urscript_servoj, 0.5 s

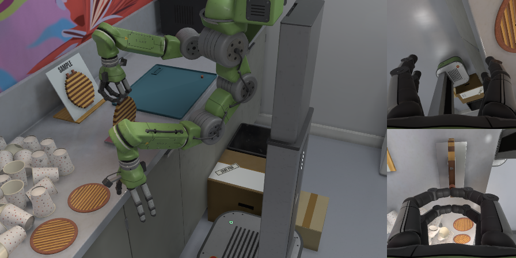R joints -43 40 46 25 122 145 -14, 503 198 181, 0 -1 -100, -100 0 0, 0, tips 19 -8 129, 18 5 129, -18 6 130, -18 -6 130. L joints 62 -22 61 77 114 155 -158, 252 518 42, 0 0 -100, 87 -50 0, 126, tips 18 74 147, 18 -74 147, -18 -74 147, -18 74 147. Torso joints 775. Base. Camera -308 1288 940, 34 -75 -56, -92 -40 -3
servoj([-0.7547, 0.7001, 0.8078, 0.4302, 2.1318, 2.5259, -0.2500]) # right
rq_move(255) # right
set_thumb([0.019, -0.008, 0.129]) # right
set_index([0.018, 0.005, 0.129]) # right
set_middle([-0.018, 0.006, 0.130]) # right
set_ring([-0.018, -0.006, 0.130]) # right
servoj([1.0823, -0.3884, 1.0651, 1.3372, 1.9911, 2.7037, -2.7549]) # left
rq_move(0) # left
set_thumb([0.018, 0.074, 0.147]) # left
set_index([0.018, -0.074, 0.147]) # left
set_middle([-0.018, -0.074, 0.147]) # left
set_ring([-0.018, 0.074, 0.147]) # left
set_torso([0.775])
set_base([0.000, 0.000, 0.0000])

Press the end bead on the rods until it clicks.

servoj([-0.7543, 0.6968, 0.8083, 0.4343, 2.1347, 2.5244, -0.2489]) # right
rq_move(214) # right
set_thumb([0.019, -0.019, 0.132]) # right
set_index([0.018, 0.018, 0.130]) # right
set_middle([-0.018, 0.017, 0.131]) # right
set_ring([-0.018, -0.018, 0.131]) # right
servoj([1.0827, -0.3873, 1.0614, 1.3390, 1.9935, 2.7014, -2.7531]) # left
set_base([0.000, 0.000, 0.0001])
